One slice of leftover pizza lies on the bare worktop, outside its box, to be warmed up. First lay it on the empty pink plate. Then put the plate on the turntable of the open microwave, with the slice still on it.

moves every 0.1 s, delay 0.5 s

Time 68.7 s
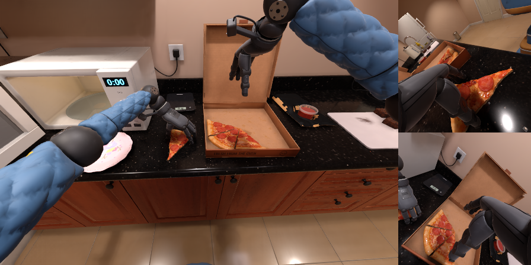C542 R531543355500600500495500600096t517487622i529606624m506607625r482607621e596526298 L478608362503600499402503522096t517511622i529398625m506397624r482398621e432555299

Li499505500
Lt500496501i499505500m500505500r500501500
Li500505500m500505500
Li499505500
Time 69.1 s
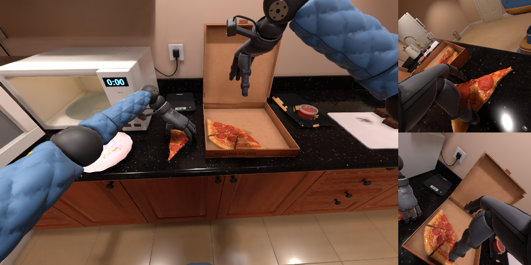C542 R531543355500600500495500600096t517487622i529606624m506607625r482607621e597526298 L478608361503600499402503522084t517507623i528408625m506404624r482398620e432555299

Li499505500m500505500
Lm500505500
Li500505500m500505500
Lm500501500
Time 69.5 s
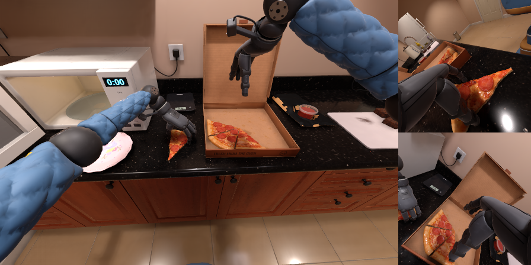C542 R531543355500600500495500600096t517487622i529606624m506607625r482607621e596526298 L478608361503600499402503522082t517509622i527414625m506406624r483399621e432555299

hold
Li500505500
Lt500492502i500502500r500502500
Lt500488502i500504500m500503500
L499499498t500487502i500505500
Lr500503501
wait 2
L500496497r500502501
L500493497
L500490497
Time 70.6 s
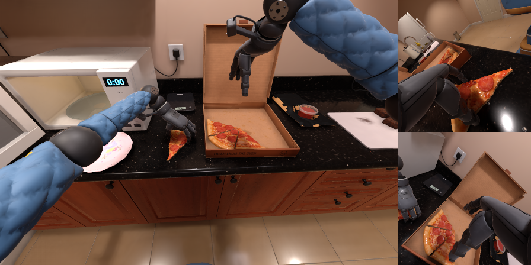C542 R531543355500600500495500600096t517487622i529606624m506607625r482607621e596526298 L478608362503600499402503522081t517508623i527415625m506406624r483399621e432555299

L500487497r500501500
L500485497
L499485498
L499489498
hold
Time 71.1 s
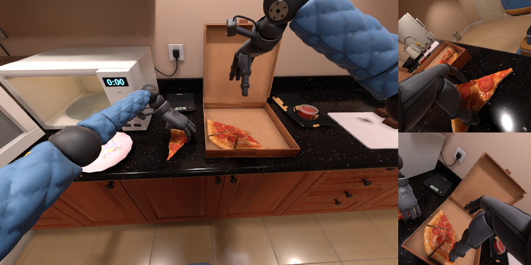C542 R531543355500600500495500600096t517487622i529606624m506607625r482607621e597526298 L478606361503600499402503522081t516508623i527415625m506406624r483399621e431555299

hold
hold
hold
hold
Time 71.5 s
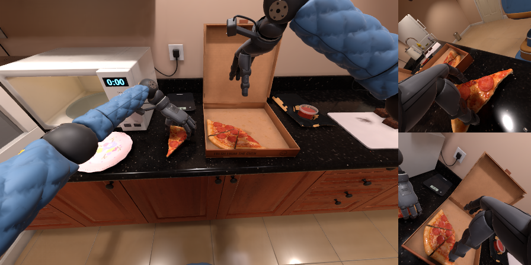C542 R531543355500600500495500600096t517487622i529606624m506607625r482607621e597526298 L478601361503600499402503522081t516508623i527415625m506406624r483398621e430553299

L499498496
L499497495
hold
L500498497
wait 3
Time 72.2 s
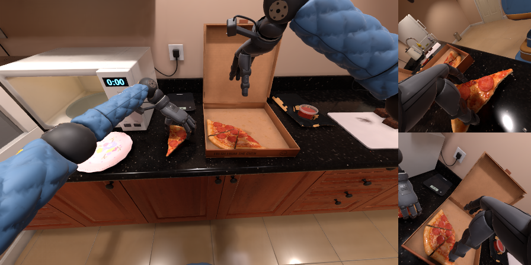C542 R531543355500600500495500600096t517487622i529606624m506607625r482607621e596526298 L478601361503600499402503522081t516508623i527415625m506406624r482398621e428553299

Le506504500
Le508507499
Le510507499
Le510506499
Le510506499
Le511505499
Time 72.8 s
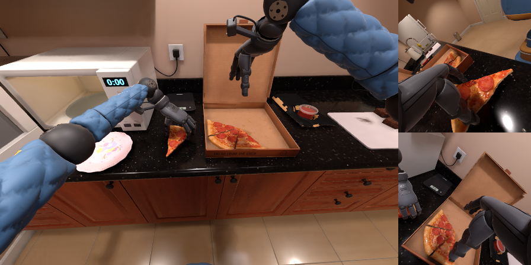C542 R531543355500600500495500600096t517487622i529606624m506607625r482607621e597526298 L478601361503600499402503522081t516508623i527415625m506406624r482398621e429554299

Le511504499
Le511503499
hold
hold
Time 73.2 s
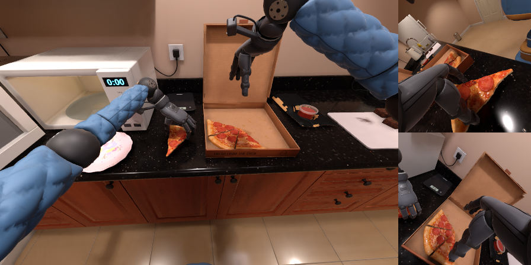C542 R531543355500600500495500600096t517487622i529606624m506607625r482607621e596526298 L478601361503600499402503522081t516508623i527415625m506406624r482398621e431558298

hold
R500498498 L500497498
R500497498e498502502 Le502503502
Re496505503 L500497498e500509503
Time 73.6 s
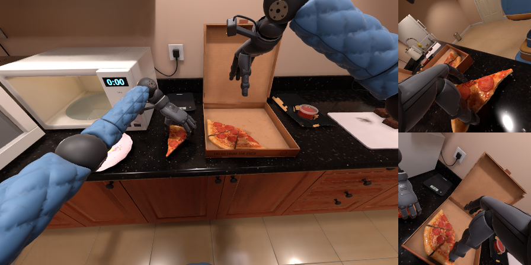C542 R531543355500600500495500600096t517487622i529606624m506607625r482607621e596526298 L478601361503600499402504522081t516508623i527415625m506406624r482398621e434561297

Re495508504 L499498498e498513504
Re495508505 Le497513505
Re495509505 Le497514505
R499498498e495508505 Le498513505
Re496508504 L500499498e499510505
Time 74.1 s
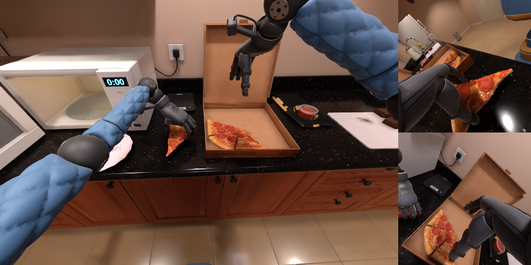C542 R531541355500600500495500600096t517487622i529606624m506607625r482607621e596526298 L478599360503600499402503522081t516508623i527415625m506406624r482398621e434562298

R499499499e496506504 Le500507504
Re498504502
hold
hold
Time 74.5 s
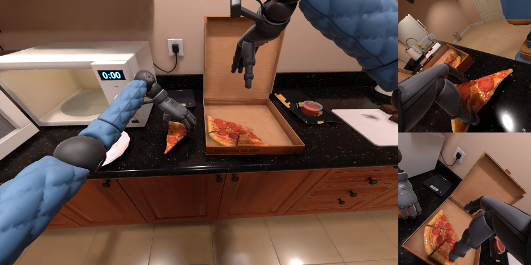C542 R531534352500600500495500600096t517487622i529606624m506607625r482607621e595522297 L478592358503600499402503522081t516508623i527415625m506406624r482398621e432562297

hold
hold
R500499499
L496498493500498500500
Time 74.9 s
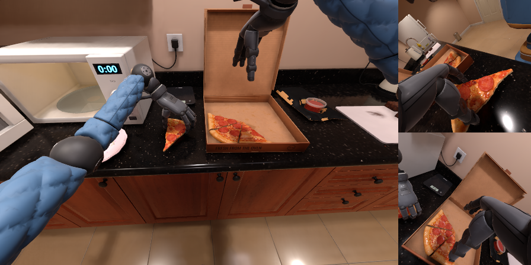C542 R531530351500600500495500600096t517487622i529606624m506607625r482607621e594519296 L478588356503600499402503522081t516508623i527415625m506406624r482398621e431560296

L490495482500494500500e474516491
L482494475500489500500e457519487
L476494475500485500500e454518483
L472494480500483500500
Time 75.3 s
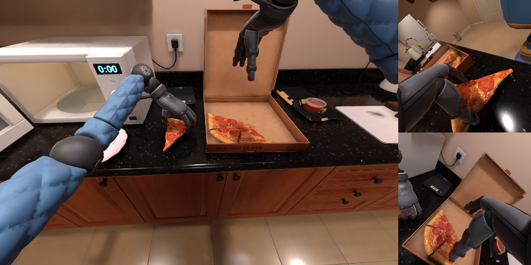C542 R531530351500600500495500600096t517487622i529606624m506607625r482607621e594520296 L478588356503600499402503522081t516508623i527415625m506406624r482398621e431560296

L470493487500482499500
L469494492499481499500
L468495494499481500500
L468495495500481500500
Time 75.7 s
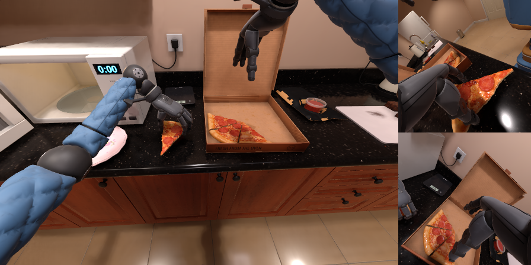C542 R531530351500600500495500600096t517487622i529606624m506607625r482607621e595520296 L473586349503600500401503510081t516508623i527415625m506406624r482398621e415568291

L469494496500481500500
L468495496499482500500
L467495497500482500500
L466497498500481501500
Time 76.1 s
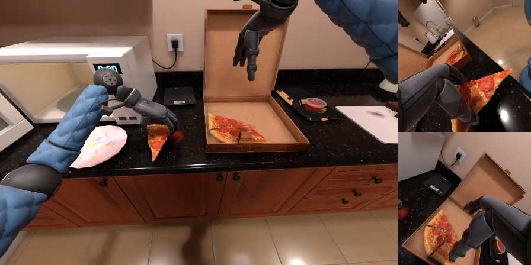C542 R531530351500600500495500600096t517487622i529606624m506607625r482607621e595520297 L460584344503600501402503482081t516508623i527415625m506406624r482398621e402573283

L465497498500481501500
L463498499500481500500
L461499500500481500500
L460500501500482500500
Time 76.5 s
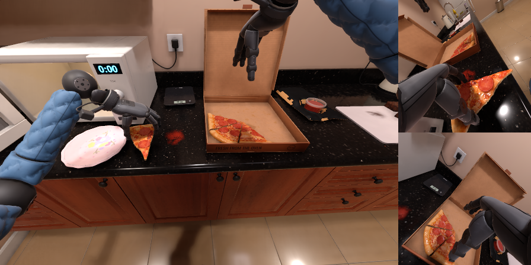C542 R531530351500600500495500600096t517487622i529606624m506607625r482607621e595520297 L446583343503600501411503455081t516508623i527415625m506406624r482398621e391575275

L459500502500482500500
L458502502500482500500
L459503502500484501500t501488502
L463505501500488501500
